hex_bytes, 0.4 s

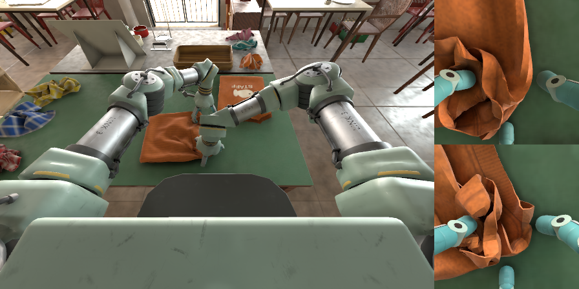R -46 565 302, -14 98 14, 70 20 -68, 71, tips 0 -43 146, 37 21 147, -38 22 147. L -77 564 518, -16 99 -7, -34 1 94, 73, tips 0 44 147, 39 -22 146, -38 -22 146. Base. Head 0 58. Camera 1385, 0 85 53, 100 0 0

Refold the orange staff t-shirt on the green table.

8027EE80E800800800C1380081C80B7FD7FC80D8117FC80D8167FD811800800800BB98007EB80E7E180A80F80B801805800800800800800
